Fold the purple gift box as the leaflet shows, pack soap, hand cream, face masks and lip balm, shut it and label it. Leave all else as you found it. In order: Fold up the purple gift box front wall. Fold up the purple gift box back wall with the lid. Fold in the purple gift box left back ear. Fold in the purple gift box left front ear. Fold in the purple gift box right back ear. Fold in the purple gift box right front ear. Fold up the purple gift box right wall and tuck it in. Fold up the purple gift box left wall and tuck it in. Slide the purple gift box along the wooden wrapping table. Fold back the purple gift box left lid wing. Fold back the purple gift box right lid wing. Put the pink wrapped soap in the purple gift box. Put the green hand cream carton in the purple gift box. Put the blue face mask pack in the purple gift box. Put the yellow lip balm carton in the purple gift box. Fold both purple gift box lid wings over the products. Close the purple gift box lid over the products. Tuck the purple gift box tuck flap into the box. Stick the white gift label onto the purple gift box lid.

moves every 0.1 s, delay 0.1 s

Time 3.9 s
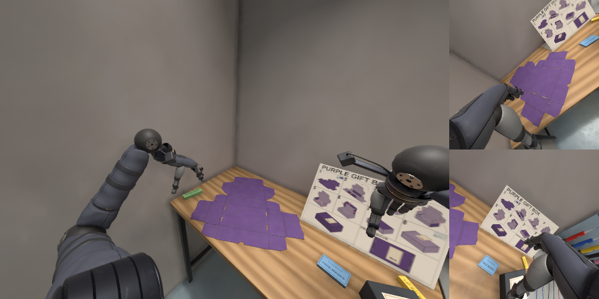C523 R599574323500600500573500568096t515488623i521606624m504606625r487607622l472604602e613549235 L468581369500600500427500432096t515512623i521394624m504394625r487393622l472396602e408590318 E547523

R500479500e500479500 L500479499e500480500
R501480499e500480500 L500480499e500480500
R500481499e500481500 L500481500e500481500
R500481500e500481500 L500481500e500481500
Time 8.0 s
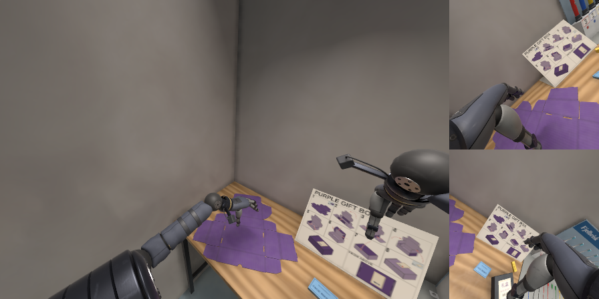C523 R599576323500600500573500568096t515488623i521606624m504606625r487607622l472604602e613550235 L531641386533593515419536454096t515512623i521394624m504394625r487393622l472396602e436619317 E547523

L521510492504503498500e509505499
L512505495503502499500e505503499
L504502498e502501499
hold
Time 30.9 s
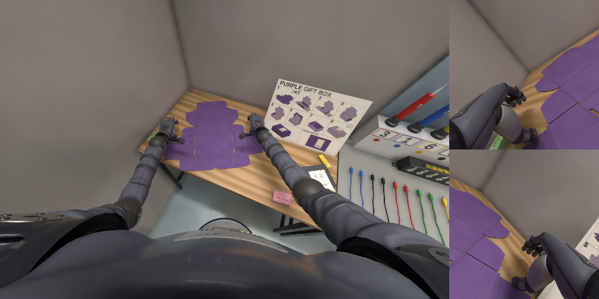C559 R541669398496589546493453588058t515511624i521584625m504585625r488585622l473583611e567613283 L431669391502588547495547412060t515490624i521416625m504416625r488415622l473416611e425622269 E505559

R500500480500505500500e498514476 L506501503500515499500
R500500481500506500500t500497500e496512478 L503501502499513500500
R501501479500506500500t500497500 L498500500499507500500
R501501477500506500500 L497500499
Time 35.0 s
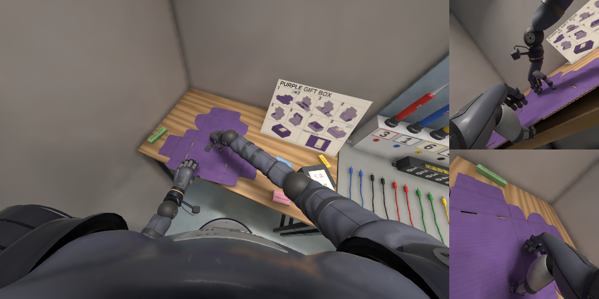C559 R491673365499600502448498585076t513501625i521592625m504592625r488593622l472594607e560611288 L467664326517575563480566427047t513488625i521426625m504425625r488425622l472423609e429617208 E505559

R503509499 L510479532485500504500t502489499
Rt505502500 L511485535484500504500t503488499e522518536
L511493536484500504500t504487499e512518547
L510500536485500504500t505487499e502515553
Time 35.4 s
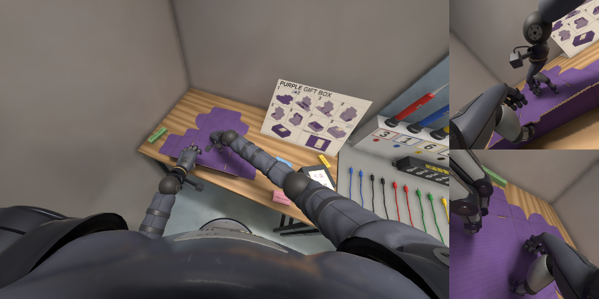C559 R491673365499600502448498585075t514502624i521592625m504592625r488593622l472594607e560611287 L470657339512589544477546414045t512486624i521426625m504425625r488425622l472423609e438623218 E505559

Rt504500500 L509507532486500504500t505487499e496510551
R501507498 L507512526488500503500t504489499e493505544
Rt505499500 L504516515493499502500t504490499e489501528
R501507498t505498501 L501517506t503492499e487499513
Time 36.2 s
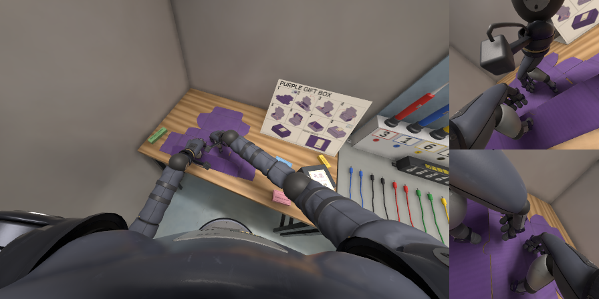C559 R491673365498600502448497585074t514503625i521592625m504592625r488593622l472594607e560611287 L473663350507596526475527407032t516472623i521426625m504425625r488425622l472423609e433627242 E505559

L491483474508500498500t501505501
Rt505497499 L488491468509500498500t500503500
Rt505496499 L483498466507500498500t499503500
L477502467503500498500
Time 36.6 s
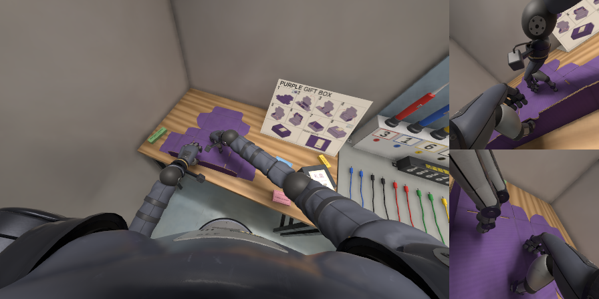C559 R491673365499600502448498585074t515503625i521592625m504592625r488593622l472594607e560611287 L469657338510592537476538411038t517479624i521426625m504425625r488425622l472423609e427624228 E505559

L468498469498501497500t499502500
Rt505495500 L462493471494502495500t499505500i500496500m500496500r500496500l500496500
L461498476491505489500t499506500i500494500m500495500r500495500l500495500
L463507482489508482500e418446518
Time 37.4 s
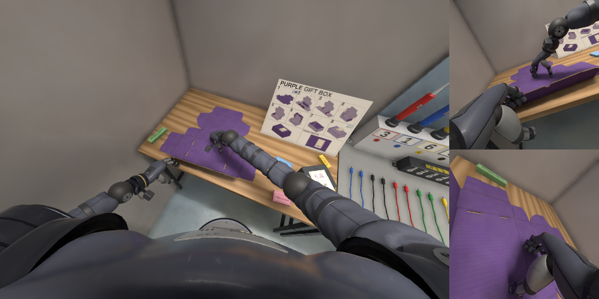C559 R491673365498600502448498585078t517499624i521592625m504592625r488593622l472594607e560611287 L443659318542589518475530408058t515490624i521417625m504417625r488416622l472414609e381590226 E505559

L483506495495503490500e474453556
Rt501499500 L480505496495503492500
L488502496
Rt501500500 L497501497
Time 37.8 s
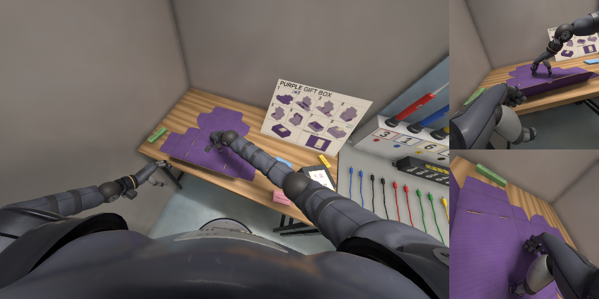C559 R491673365498600502448498585078t517499624i521592625m504592625r488593622l472594607e560611287 L436661316553584509475526407059t515490624i521416625m504416625r488416622l472414609e369571247 E505559

Rt500501500 L501500498499500499500
L501500500
L501501501500500500500
hold
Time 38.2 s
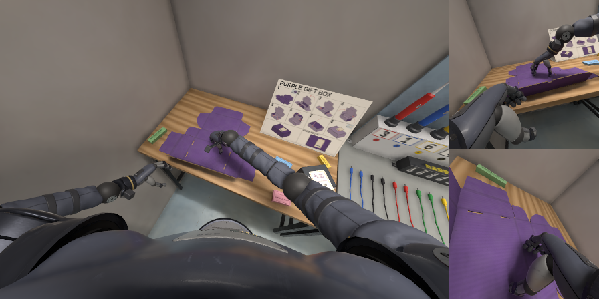C559 R491673365498600502448498585077t516500624i521592625m504592625r488593622l472594607e560611287 L436661315554583509475526407059t515490624i521416625m504416625r488416622l472414609e368570249 E505559

hold
R503508499499501499500t500501501 L492509515500503500500
R503508499497501498500 L483519530500505500500
R502508500497500498500 L480521537500505500500
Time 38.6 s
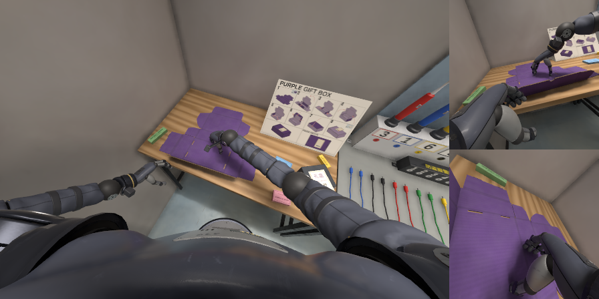C559 R491673365499600500448499586076t516501625i521592625m504593625r488593622l472594607e559610288 L433664320555583508472526408059t515490624i521416625m504416625r488416622l472414609e368571252 E505559

Rt499500500 L483518536499504500500
R502508499 L491505535
L501492534
Ri500502500m500502501 L512487531
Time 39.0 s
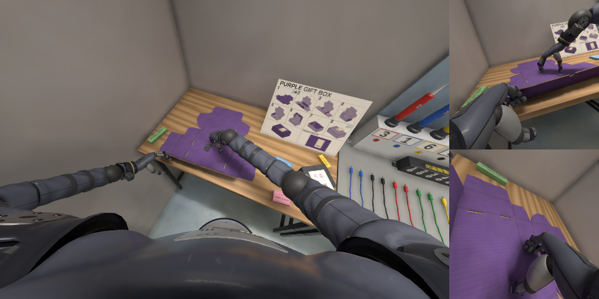C559 R491673365500600500448500585075t516501625i521591625m504591624r488593622l472594607e559610288 L428669335555583504468526409059t515490624i521416625m504416625r488416622l472414609e373577263 E505559

L520487527m500499500
Rm500502502 L529489519
Rt499501499 L534492510
Ri500503500 L535496498i501498500
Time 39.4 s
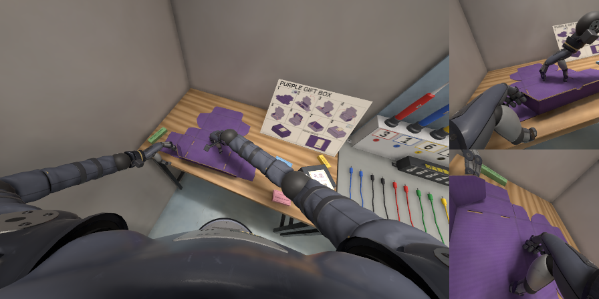C559 R491673365500600500448500585076t515500625i521592625m504591625r488593622l472594607e559610288 L438663344555584504468526409059t515491624i520418625m504416625r488416622l472414609e375577270 E505559

Ri500501500m500503502 L534500487
R503508498i500499500m500504502 L528506478i501497500
L520509474
Rm500505502 L511506483
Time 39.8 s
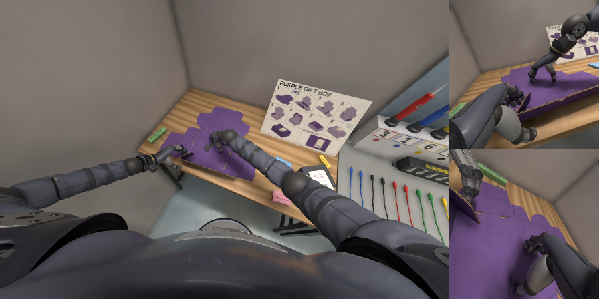C559 R491673365500600501448499585075t515502624i521593625m504591625r488593622l472594607e558610288 L451664337555584504468526409061t515491624i521414625m504416625r488416622l472414609e376582267 E505559

Rm500505501 L502502498i501501500
L491497516
L480494528
L469494527i499502500
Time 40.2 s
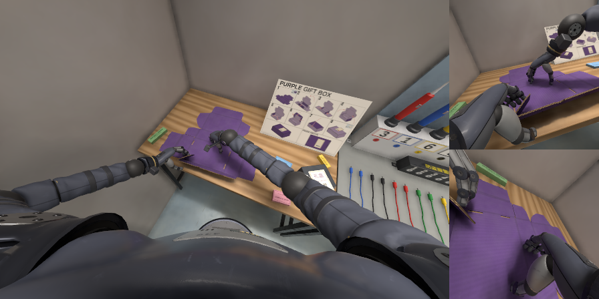C559 R491673365500600501448499585075t515502624i521592625m504592625r488593622l472594607e559610288 L450664339555583505468526409061t515491624i522414625m504416625r488416622l472414609e376584265 E505559

L466495520
L478485518
Rm499506502 L495474518500500502500
L513473509501500510500
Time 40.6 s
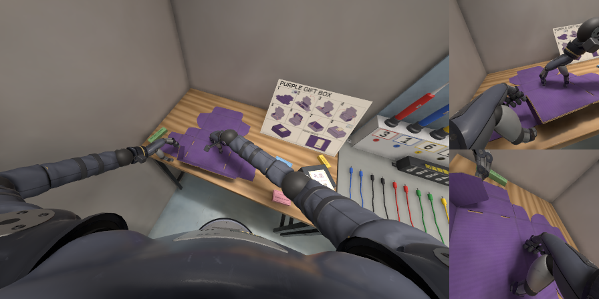C559 R491673365500600501448499585075t515502624i521592625m504592625r488593622l472594607e559610288 L439658348555584505468526409060t515491624i521416625m504416625r488416622l472414609e375576272 E505559

L525477499501500517500t500498500i500502500m500502500r500502500l500502500
L532479492502500521500t500495500m500501500l500503500e500474519
Rm500506501 L535480488502499525500t500499500r500501500l500501500e505484521
Rm500506501 L525488489500500519500t500495500i500503500m500502500r500501500l500501500e506492517
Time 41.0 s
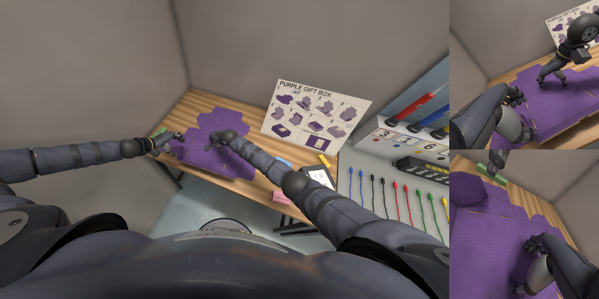C559 R491673365500600501448499585075t515502624i521592625m504592625r488593622l472594607e559610288 L449648347531595507463519409056t515488624i521417625m504417625r488417622l472416609e373564278 E505559

Rm500507501 L510496495499501509500t499500500i500501500m500501500
L500501501500500502500t500501500m500501500
L499501502t500502500
L499501502t500501500
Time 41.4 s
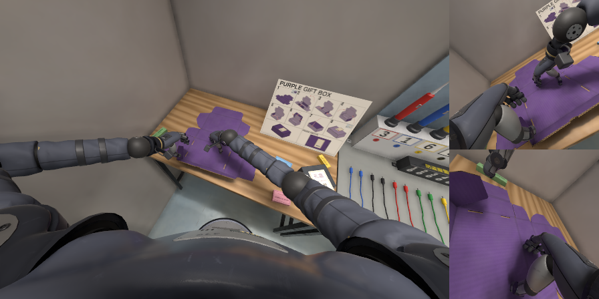C559 R491673365500600501448499585075t515502624i521592625m504592625r488593622l472594607e559610288 L453646344518598507461514409054t515487624i521419625m504418625r488418622l472417609e375563282 E505559

hold
hold
hold
hold
Rm500507501 L499502503
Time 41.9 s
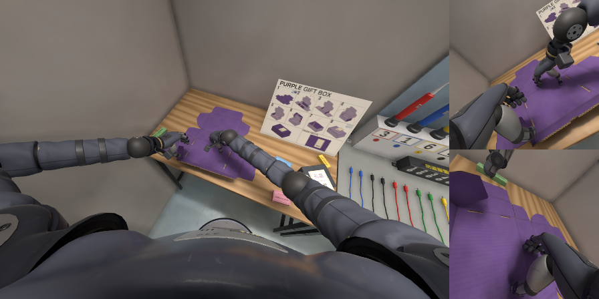C559 R491673365500600501448499585075t515502624i521592625m504592625r488593622l472594607e559610288 L453646344518598507461514409054t515488624i521419625m504418625r488418622l472417609e375563282 E505559

hold
hold
L511511488498504501500t500498500i500501500m500501500r500502500l500501500
L521521475496507502500t500496500i500502500
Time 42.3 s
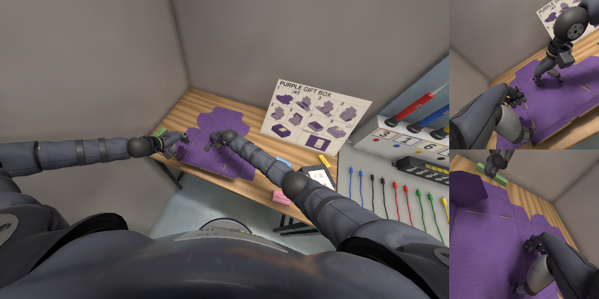C559 R491673365500600501448499585075t515502624i521592625m504592625r488593622l472594607e559610288 L453646344518598507461514409054t515488624i521419625m504418625r488418622l472417609e375563282 E505559

Rm500508501 L518527478496506502500t501491499i500505500m500502500
L511529489498503501500t500496500i500502500r500504500l500504500
L505531498499501500500t501485498i500508499m500505499
L502530503t500498500i500505500m500505500r500505500l500505500
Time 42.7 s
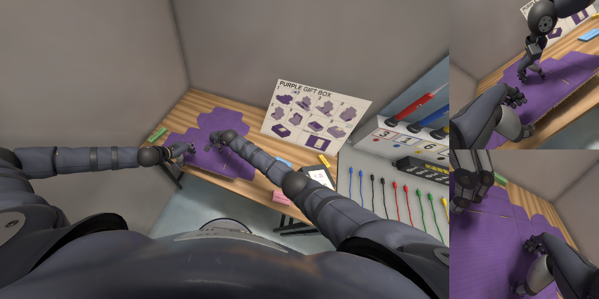C559 R491673365500600501448499585076t515502624i521592625m504592625r488593622l472594607e558610288 L460656335516599502453509412045t515481624i521422625m504420625r488420622l472419609e378570285 E505559

L502525508m500504500r500505500l500504500e510513507
L503521510t499506501i500503501m500504501r500505500l500505500
L503519511i500504500m500504500r500505500l500505500
R503504500 L503518510i500505500m500505500r500505500l500505500
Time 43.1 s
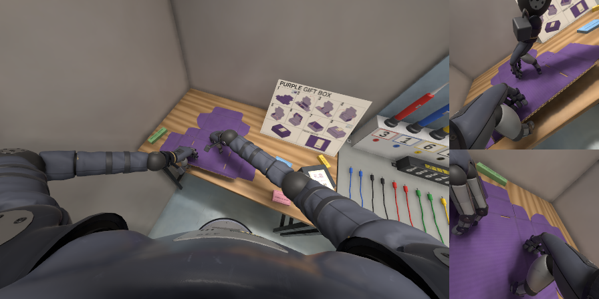C559 R491673365500600501448499585075t515502624i521592625m504592625r488593622l472594607e559610288 L462668338517599501453509412037t515479624i521428625m504425625r488427622l472425609e383576288 E505559

R509485502498502500500m499508502 L501511507t500501500i500505500m500505500r500505500l500505500
R515465505498505502500m499506501 Li500505500m500505500r500505500l500505500
R519461503499510507500m500496500 Li500505500m500505500r500505500l500505500
R523470499500516511500t500503501i500497500m500500499r500497500l500497501 L501500499i500505500m500505500r500505500l500505500
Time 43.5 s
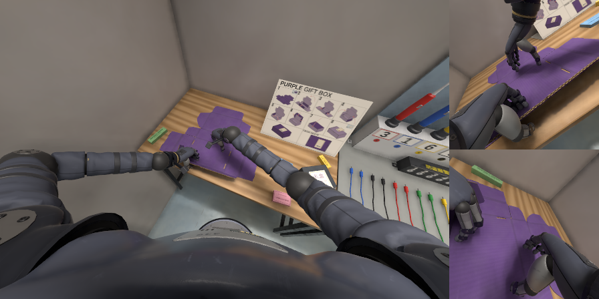C559 R495666365498600499451500587079t515502624i521592625m504600627r488593622l472594607e564610287 L463673339517599501453509412033t515481624i521434625m504431625r488433622l472431609e386580288 E505559

R526478496501522515500m500493499e524514477 L501500499i500505500m500505500r500505500l500506500
R526482496501525517500t501508500m500501499r500498500l500499501 Li500505500m500505500r500505500l500506500
R526484496501526518500t501521499i500492501m500497500 Li500505500m500505500r500505500l501506500
R525484495502526518500t500502500i500496500m500495500r500496500l500496501e510515467 Li500505500m500505500r500505500l501506500
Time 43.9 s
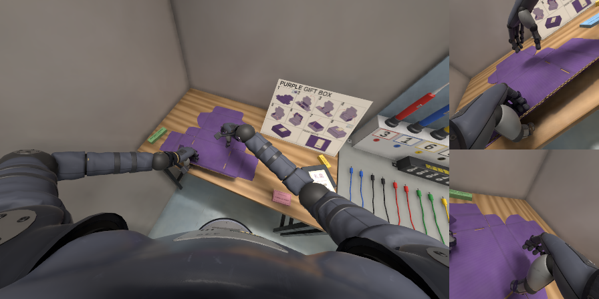C559 R504654365477597504481491598072t515506625i521590625m504595626r488590622l472592608e573615278 L463672340516599501453509412027t515481624i521440625m504438625r488439622l472438609e385580289 E505559

R525485494502526518500m500490500e506514467 Li500505500m500505500r500505500l500506500
R525485495502526518500t500499500i500499500m500498500r500495500l500497500e500513468 Li500506500m500505500r500505500l500505500
R525485495502526518500t500498500i500499500m500498500l500501499e502510472 L500500500i500505500m500505500r500505500
R524485495502525518500t500501500i500497500m500495500r500496500l500501499e500508474 Li500502499m500505500
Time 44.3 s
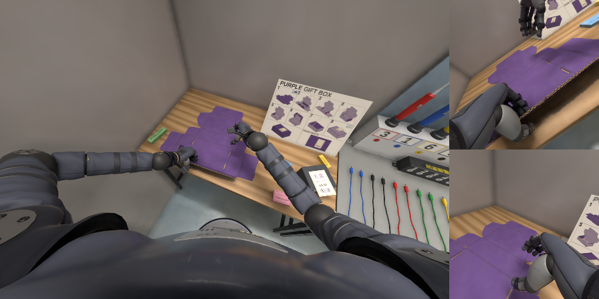C559 R515647363456587521523489597061t515510625i521585626m504588626r488586622l473585610e576622264 L463672340517599501453509412021t515481624i521446626m504444625r488446622l472446609e385580288 E505559

R524485495501525519500m500495500l499502499e499507476 Lt500489499i500505498m500501499r500505500l500504500
R521486494501524517500m500495500l499503498e498505481 Lt502472493i499513494m501504497
R513492497501515510500t500505500i500498500m500500499l499502498e499503490 Lt504459485i498519490m501507495
R503498499t500499500i500500499m500499500l499505498e499501497 Lt504465484i498520488m501508495
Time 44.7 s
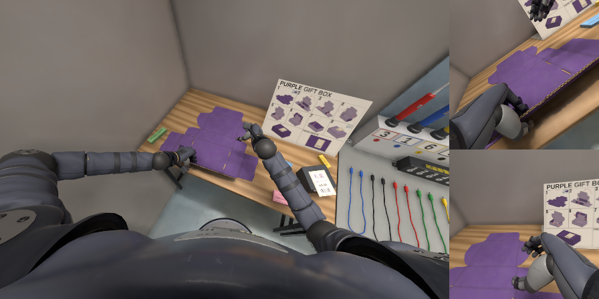C559 R525640362446573542560499580057t515511625i521582626m504584626r488583622l473582611e576625253 L463672340517599501453509412005t515470623i521453624m504448624r488451622l472449610e385580288 E505559

R500500501500501501500t500499500m500499500l499502499 Lt504467485i497522487m500508497r500501500
Ri500501500l500501499 Lt504468485i496529483m500509497l500501500
R500500500l500499500 Lm500510496
Lt503467483m501511495
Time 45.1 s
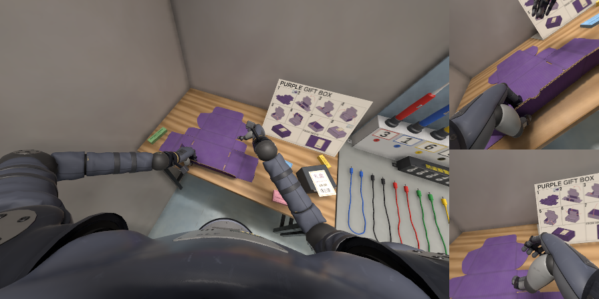C559 R526639362445571545564501577056t515512625i521582625m504583625r488583622l472586609e576625252 L463672340517599501453509412000t516464622i521452625m504453622r488452622l472451610e385580288 E505559

R501501499498500500500
R505505496489502505500
R510508494480504511500r500499500l500498500 L500498499498501500500
R510508493478504512500t500505500i500497500m500498500 L501484500493502503500e500479515
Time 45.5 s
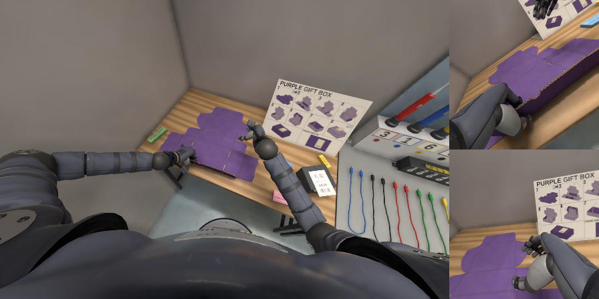C559 R527640361443572540564508576056t515511625i521582625m504583625r488583622l472585609e576625253 L463672340517599502453509412000t516465622i521452625m505454623r488453622l472451609e385580288 E505559

R510508493480504510500t500502500i500498500r500499500 L503468502488503505500e502461526
R511508493480504510500t500507500i500496500m500497500 L502458499486503506500e503449528
R512510492478504512500t500499500i501500500m500499500 L498454491486502506500
R512511491476504513500t500501500i500499500m500499500r500498500l500498500e503494515 L493452482487502505500
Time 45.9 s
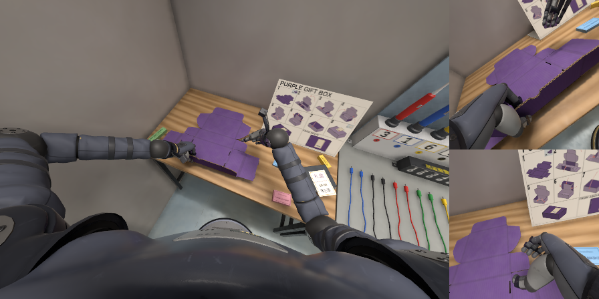C559 R531644356433571521565542563050t515515625i521580625m504581625r488582622l472583609e576623258 L463661339511599487450494414000t516465622i521453625m505454623r488453622l472451609e386565297 E505559

R512511490475505513500t500498500m500499500e508492517 L490453476488501505500t503466483i496527484m501511493e487465491
R513511490475505513500l500499500e513490518 L489454473488500505500e484475482
R513512490475505513500e509491517 L489454472488501504500
R514512491474505513500t500502500i500499500r500497500l500498500 L491461477490501503500
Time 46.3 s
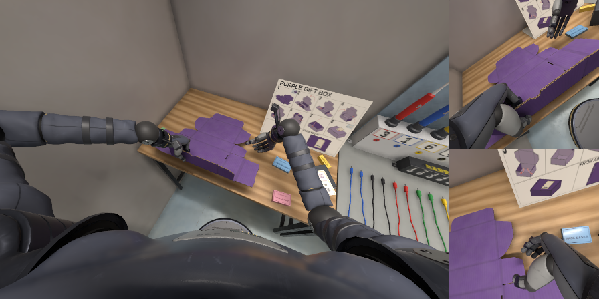C559 R536648352420560501556574537050t515515625i521579625m504580626r488580622l472581609e579620265 L459640329503595469451475417000t516465622i521453625m504454623r488453622l472451609e381550294 E505559

R513513491474505513500t501510499i500495500m500497500 L496479488
R512513490475504513500t500502500i500499500m500499500l500498500
R511513490475504513500t500511498i500494499m500495499e503491516 L500499500i496526484m502512492
R510511492479504511500t499497500i500501500m500499500e509490514
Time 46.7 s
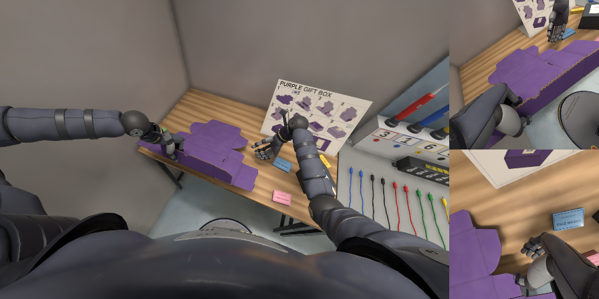C559 R541653347409540488540592499041t516520624i521576625m504578625r488577622l472579609e579617272 L456630323501592462451467419000t516465623i521453625m504455623r488453622l472451609e377545289 E505559

R507505495489502505500i500501500e508494507
Re503498501
hold
R499500500501500500500
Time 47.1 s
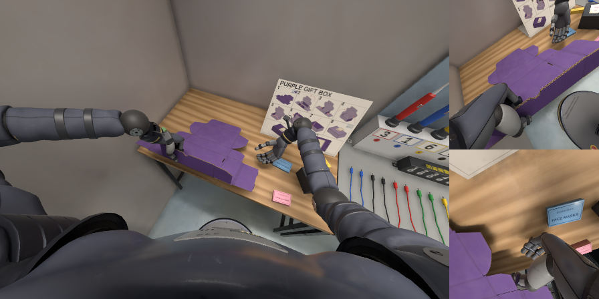C559 R544655344405528485531593480043t515518624i521576625m504576625r488577622l472579609e582614276 L456630323500592461451467420000t516465623i521453625m504455623r488453622l472451609e377545289 E505559

hold
R500500500500500500500 Lt502467484i496526485m501513492
R500500500
hold
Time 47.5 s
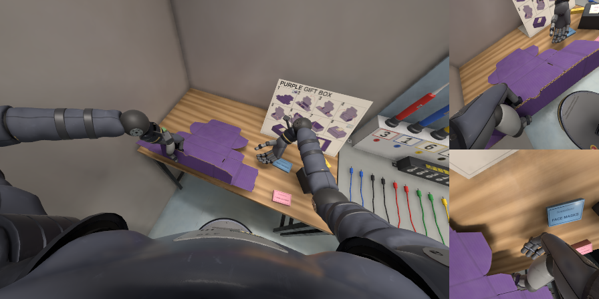C559 R544655344405528485531593480044t514518624i521577625m504576625r488577622l472579609e582614275 L456630323500592461451467420000t516465623i521453625m505455623r488453622l472451609e377545289 E505559

L500499499
Lt502466483i496525485m501513490
L501499499
hold
L500499500
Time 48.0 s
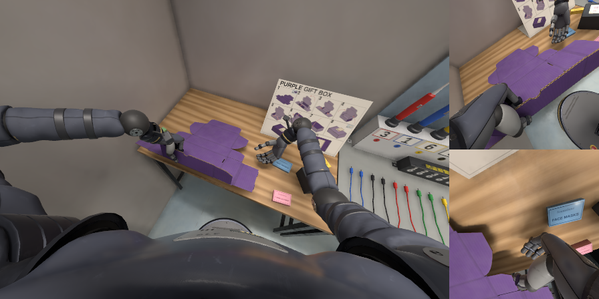C559 R543655344405528485531593480044t514518624i521577625m504576625r488577622l472579609e582614276 L457629322500592461451467420000t516466623i521453624m504455622r488453622l472451609e377545289 E505559

Rt501501500i500499500m500498500r500498500l500499500
R486503497497501502500t501503500m500499500l500498500
R466507492494503506500t500501500m500499500r500499500l501500500e491504497
R457507495494504508500t500504500i500498500m500498500r500499500l500499500e492502500
R459504504497504508500t500500501i500499500m500499500e492499506
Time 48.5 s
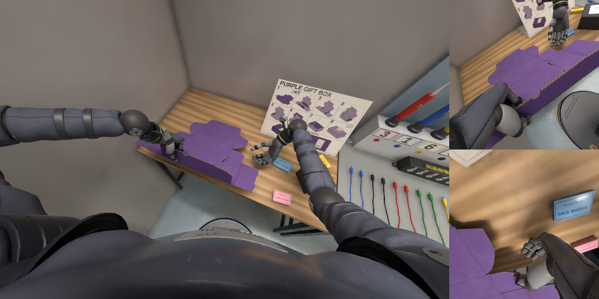C559 R536657343404523485526593476041t515519624i521576625m504575625r488576622l472578609e579615275 L456629322500592461451467420000t516466623i521453624m504455622r488453622l472451609e377545289 E505559

R462501510499504509500t500503500i500499500m500499500r500496500l500496500e492496511
R465501512499504511500t501514497i500492499m500496499r500495500l500494500e490496511 Lt502466484i496524486m501514490
R466501512499505512500t500504500i500495500m500495500l500496500e484498510
R467501511499505512500t500499500i500499500m500499500l500497500
